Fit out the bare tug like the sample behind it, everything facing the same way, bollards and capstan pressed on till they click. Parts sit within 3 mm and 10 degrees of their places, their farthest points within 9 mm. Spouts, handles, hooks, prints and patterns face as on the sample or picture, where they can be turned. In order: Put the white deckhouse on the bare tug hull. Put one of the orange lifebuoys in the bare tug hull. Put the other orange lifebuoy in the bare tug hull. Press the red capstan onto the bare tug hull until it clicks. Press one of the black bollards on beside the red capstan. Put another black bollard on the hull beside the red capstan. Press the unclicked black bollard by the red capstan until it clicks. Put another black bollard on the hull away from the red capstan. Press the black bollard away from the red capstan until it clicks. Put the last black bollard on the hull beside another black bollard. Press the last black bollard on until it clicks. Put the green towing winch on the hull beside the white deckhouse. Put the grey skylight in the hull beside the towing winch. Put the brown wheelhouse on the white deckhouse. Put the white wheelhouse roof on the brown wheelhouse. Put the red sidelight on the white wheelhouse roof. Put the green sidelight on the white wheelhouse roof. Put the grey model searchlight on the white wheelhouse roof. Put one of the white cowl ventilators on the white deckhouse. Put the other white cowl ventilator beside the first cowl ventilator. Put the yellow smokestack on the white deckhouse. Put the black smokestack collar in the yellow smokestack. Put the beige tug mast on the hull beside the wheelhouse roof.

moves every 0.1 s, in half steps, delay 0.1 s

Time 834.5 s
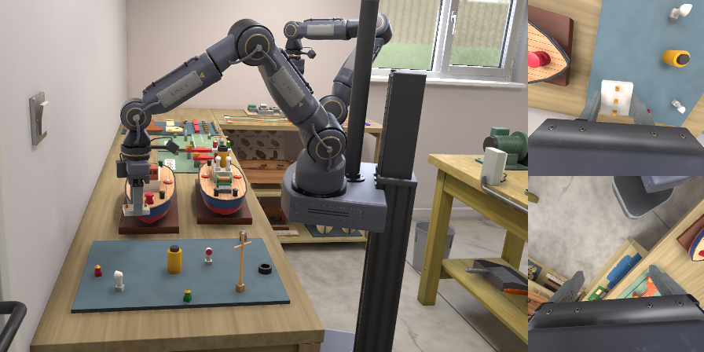C517 R534567748500600500442500419110e603503712 L431614546500600500532500405047e496513560

L496460602500510500500
L494462602500510500500
L493464600502508499500
L494466602502508499500
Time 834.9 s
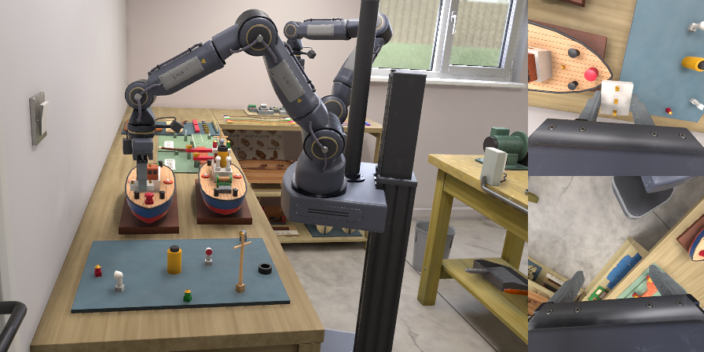C517 R534567748500600500442500419110e603503712 L430607567500600500526500403047e497508567

L495466604500508500500
L495470604500508500500
L495474604500508500500
L496482595500508500500
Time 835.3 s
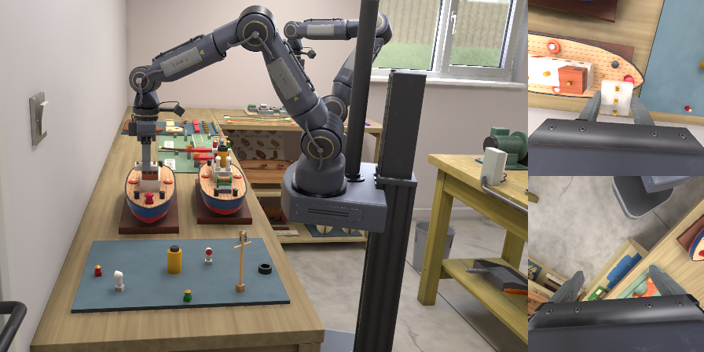C517 R534567749500600500442500419110e603503712 L428601585500600500521500402047e497507573

L497490578
L498502555503504501500
L498510534503502501500
L500512515
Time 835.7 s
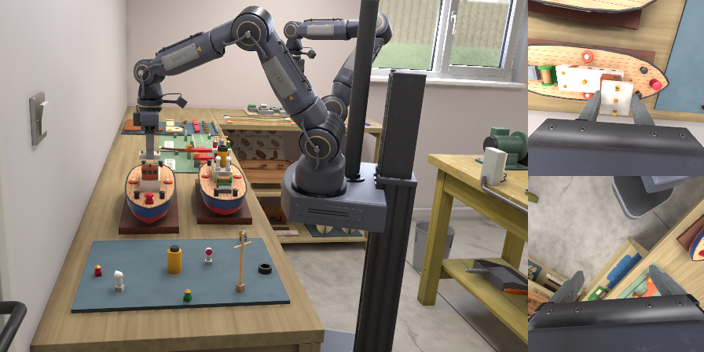C517 R534567749500600500442500419110e603503712 L428599603500600500517500401047e495508580

hold
hold
hold
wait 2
L501498497
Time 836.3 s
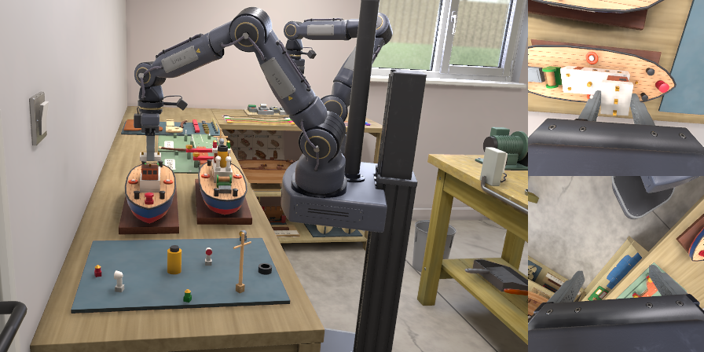C517 R534567749500600500442500419110e603503712 L427601604500600500517500401047e494508580

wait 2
L501506496
L501514496
L501518497
L502516499
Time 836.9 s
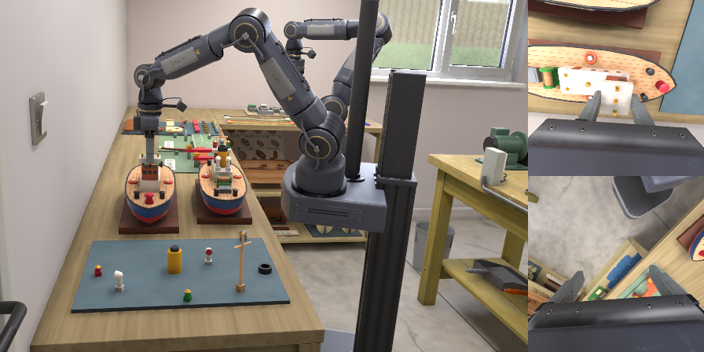C517 R534567749500600500442500419110e603503712 L427602604500600500517500401047e494508580

L502512499
L501510497
L501510497
L502510499
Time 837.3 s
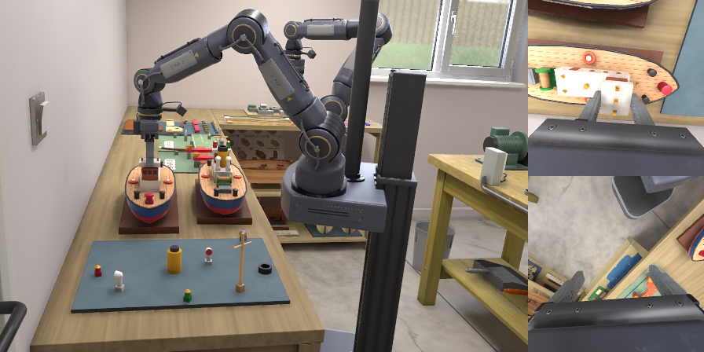C517 R534567749500600500442500419110e603503712 L427605604500600500517500401047e493509581

L502510499
L502508499
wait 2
L502502499500500500500
L502500499500500500512
hold
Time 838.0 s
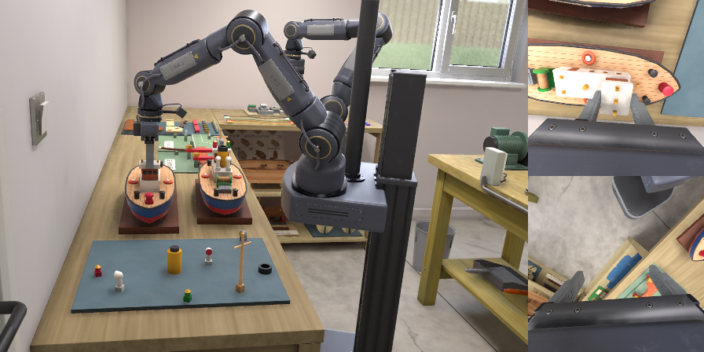C517 R534567749500600500442500419110e603503712 L427606604500600500517500401047e492510581

hold
hold
hold
hold
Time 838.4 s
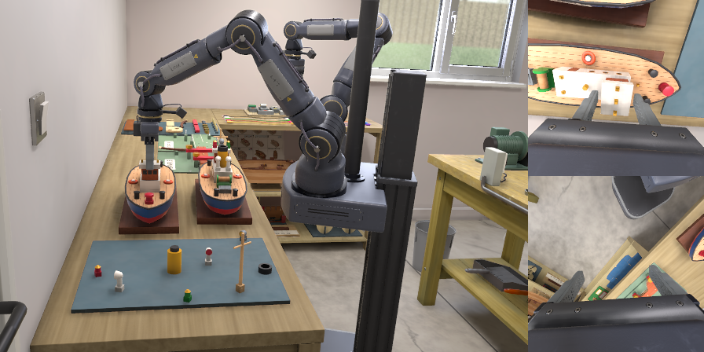C517 R534567749500600500442500419110e603503712 L427606604500600500517500401059e492510581

L503494497
L501478497
L502458493
L498442473500498500500
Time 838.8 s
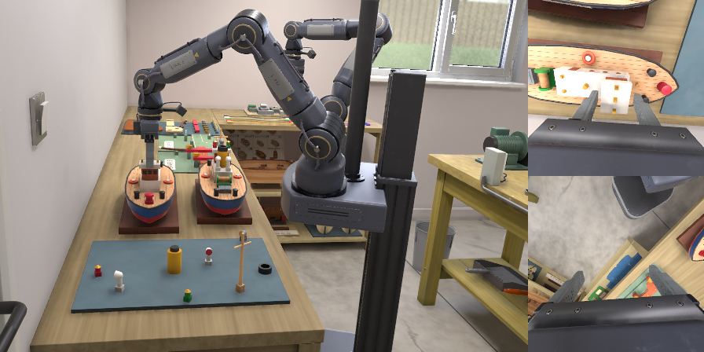C517 R534567749500600500442500419110e603503712 L427602603500600500517500401059e494509580

L498442446500496500470
L493462416500494500500
L493486397500492500500
L492510394500490500500
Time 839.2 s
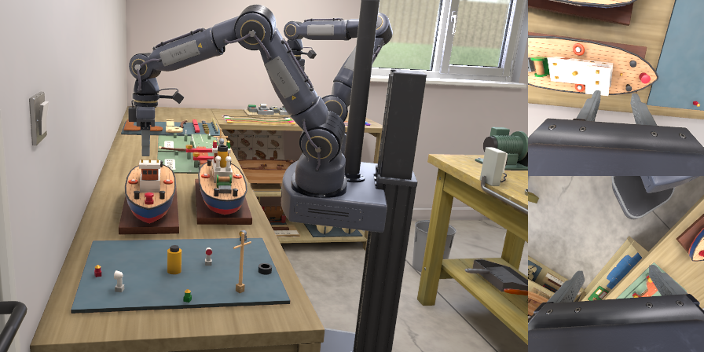C517 R534567749500600500442500419110e603503712 L426594591500600500520500402044e497507576

L492520394500490500500
L493530395500490500500
L493534395500488500500
L494540399500488500500
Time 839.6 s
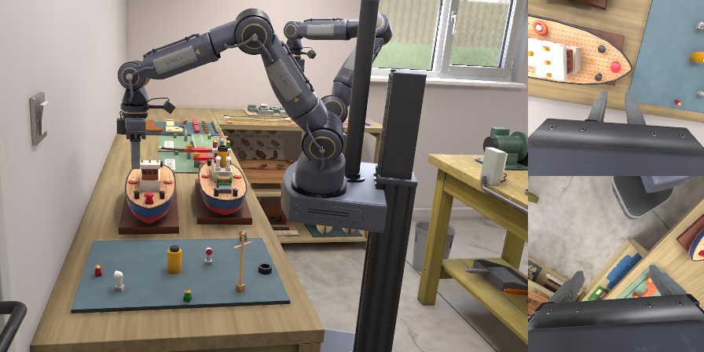C517 R534567749500600500442500419110e603503712 L424599570500600500527500404029e496509569

L494542399500488500500
L493542402498488501500
L493542402498488501500
L493544402500490500500
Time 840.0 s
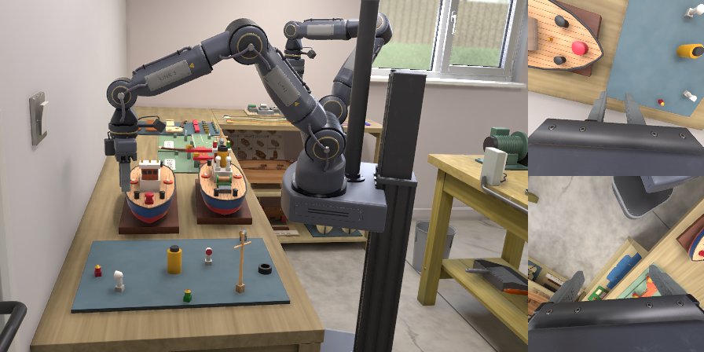C517 R534567748500600500442500419110e603503712 L421608549501600500535500406029e492515563

L493546404501490502500
L494546406501490502500
L493548404498490501500
L494548406498490501500
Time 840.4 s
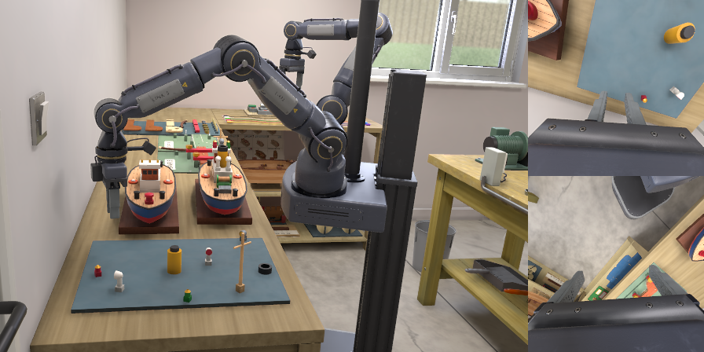C517 R534567748500600500442500419110e603503712 L420618529500600501542500409029e486524555

L493550410498492501500
L495550422501494502500
L496548434500494500500
L497540457
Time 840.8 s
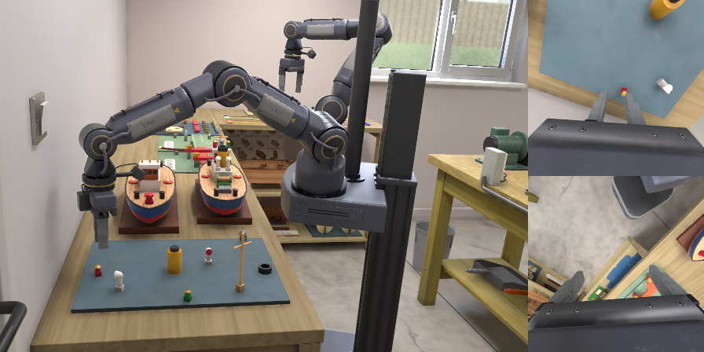C517 R534567748500600500442500419110e603503712 L418629512500600501547500412029e482538547

L499530477
L500516492
L502504499
hold
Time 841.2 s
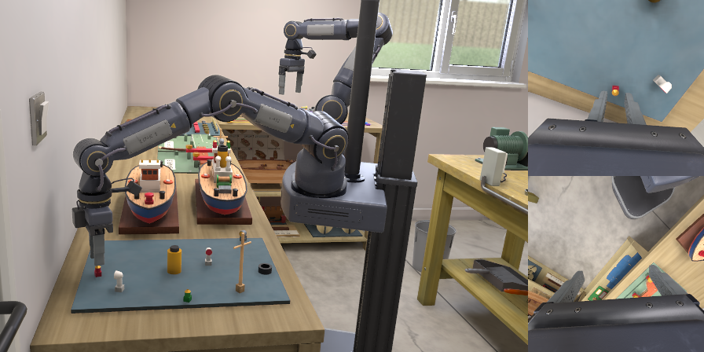C517 R534567748500600500442500419110e603503712 L417634507501600500548500412029e480546544

hold
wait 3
L503498503
hold
hold
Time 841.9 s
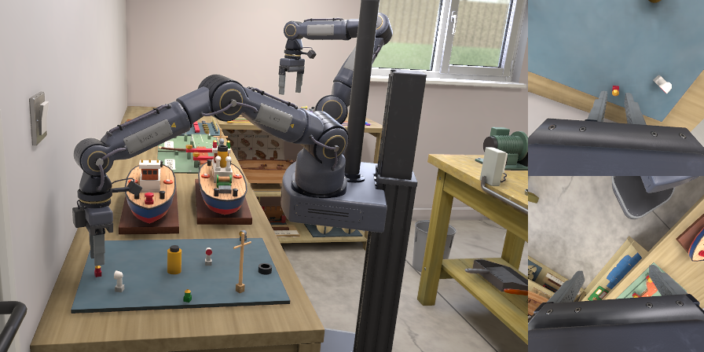C517 R534567748500600500442500419110e603503712 L417634507501600500548500412029e480546544

hold
L500518500501502502500
L500536500
L503538501
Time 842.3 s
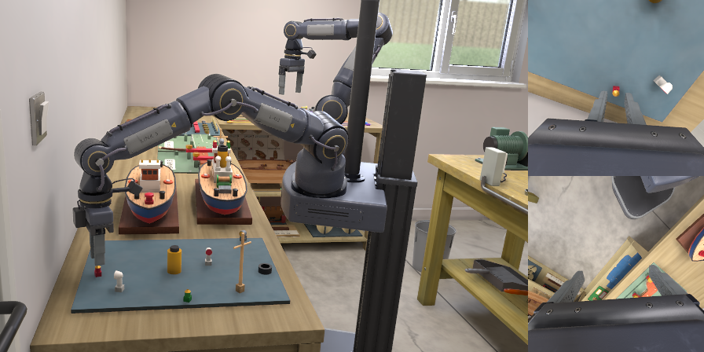C517 R534567748500600500442500419110e603503712 L417637507500600500547500412029e479548543

L503526501
L503516501
L502510499
hold
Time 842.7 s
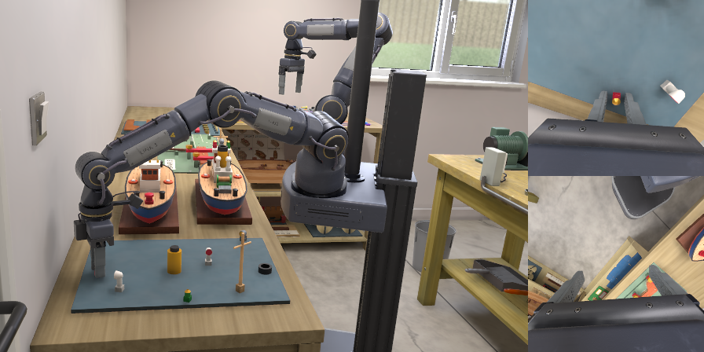C517 R534567748500600500442500419110e603503712 L417642508500600500547500412029e479550543

hold
L501498502500500500471
hold
hold
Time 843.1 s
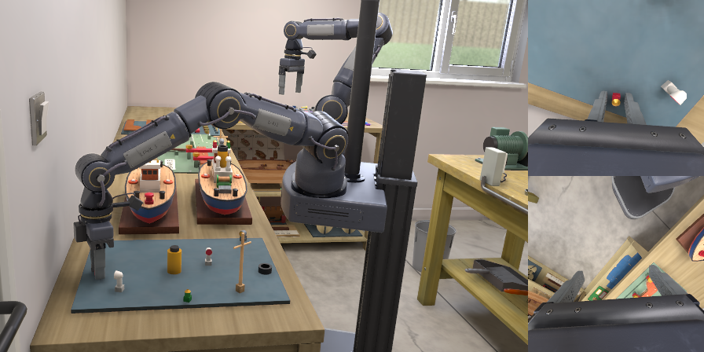C517 R534567748500600500442500419110e603503712 L417642507500600500547500412029e479550543

hold
hold
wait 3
L503478503
L504458513
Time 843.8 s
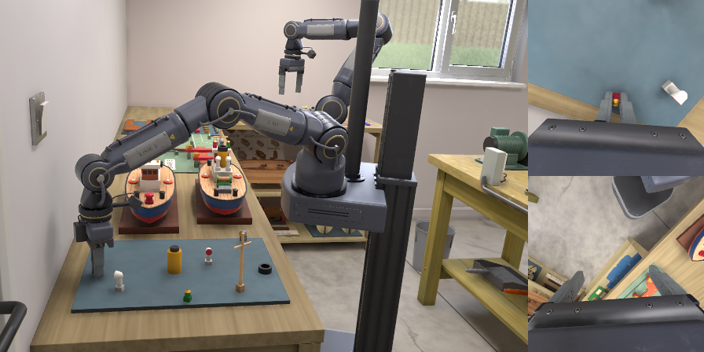C517 R534567748500600500442500419110e603503712 L417642507500600500547500412012e479550543

L507436537500502500500
L512430565500506500500
L515430588500508500500e526412536
L516438598500508500500e528420537
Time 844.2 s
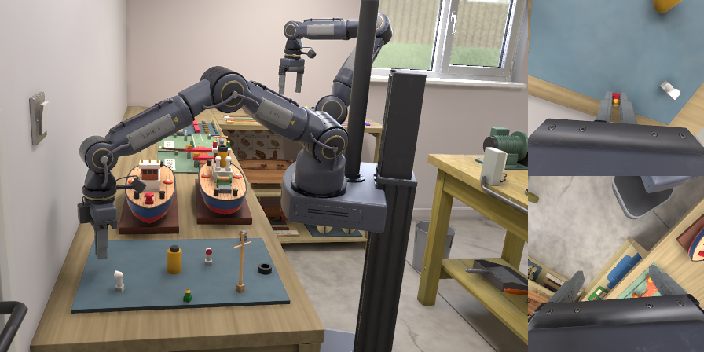C517 R534567748500600500442500419110e603503712 L419630517500600500545500411012e483534549

L517446602499510498500
L516446606499510498500
L518448605500510500500
L518450605502512499500
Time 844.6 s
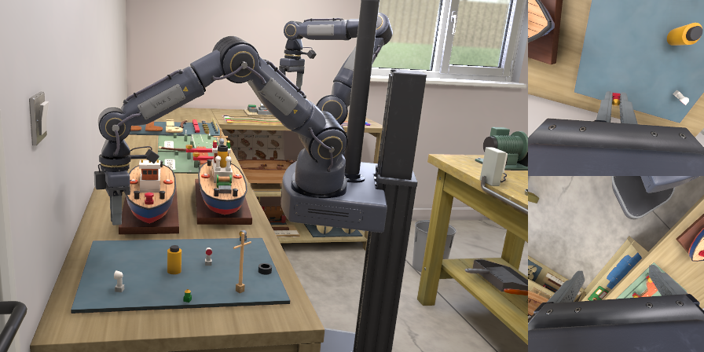C517 R534567748500600500442500419110e603503712 L421620535500600499540499408012e487523555

L519452607502512499500
L517454608502512499500
L517454608500512500500
L516456606500512500500
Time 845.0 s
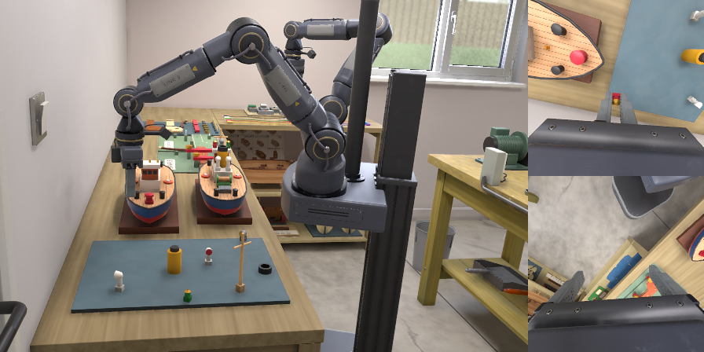C517 R534567748500600500442500419110e603503712 L425611557500600500532500405012e493513563

L517456608500512500500
L519458607500512500500
L519460607502510499500
L518464605502510499500
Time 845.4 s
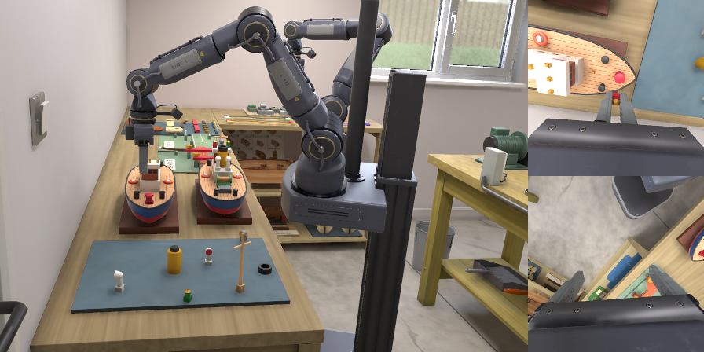C517 R534567749500600500442500419110e603503712 L428602579500600499524500403012e498507571

L516470600500510500500
L514480586500508500500
L511498563
L508510539
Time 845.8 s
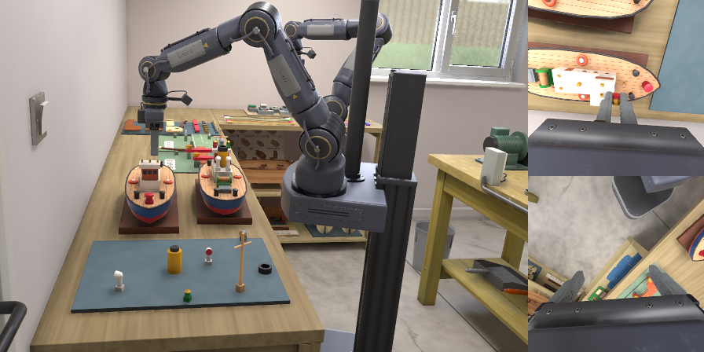C517 R534567749500600500442500419110e603503712 L432596601500600500517500401012e499505578

L505510517
hold
hold
hold
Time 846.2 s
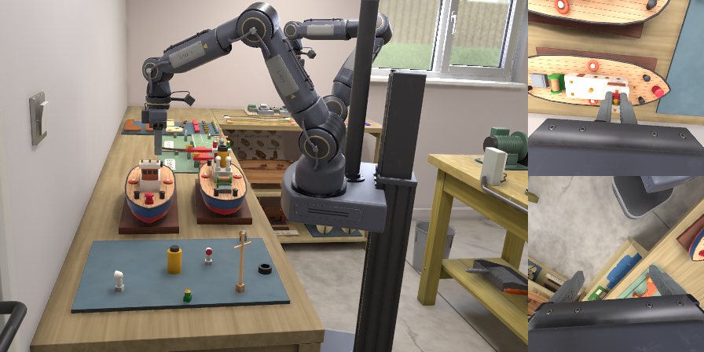C517 R534567749500600500442500419110e603503712 L433597605500600500517500401012e499505579

hold
hold
L501500497
L501500496
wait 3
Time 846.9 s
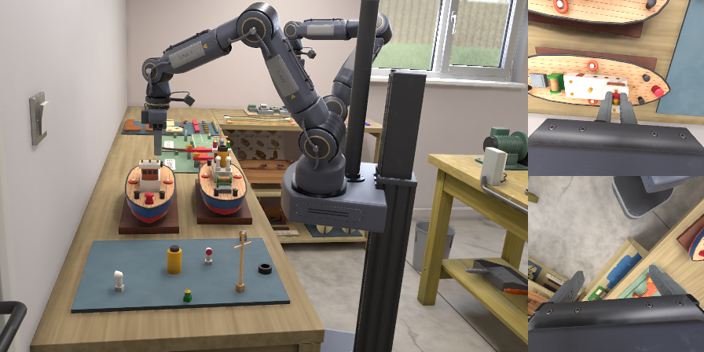C517 R534567749500600500442500419110e603503712 L432598605500600500517500401012e498505579

L502506499
L502514499
L501518497
L501514497
L504512499
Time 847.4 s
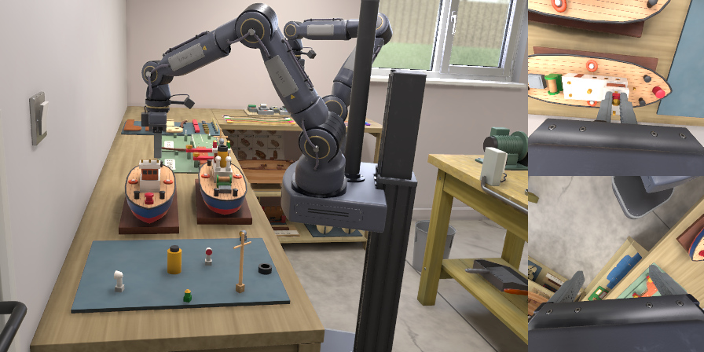C517 R534567749500600500442500419110e603503712 L432600605500600500517500401012e498506579

L504510499
L502510499
L502508499
L502506499
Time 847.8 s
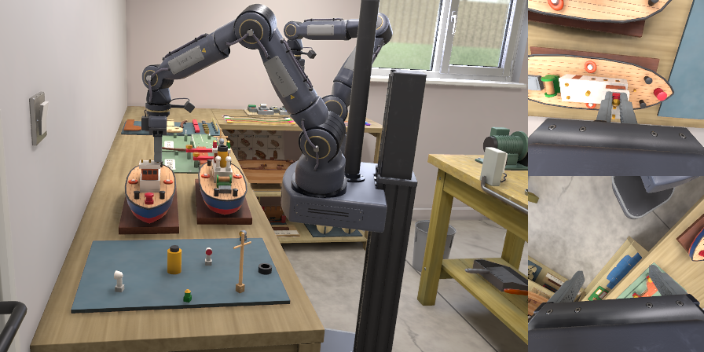C517 R534567749500600500442500419110e603503712 L432602605500600500517500401012e497506580

L502504499
L502504499
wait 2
L502502499
L502500499500502500512
hold
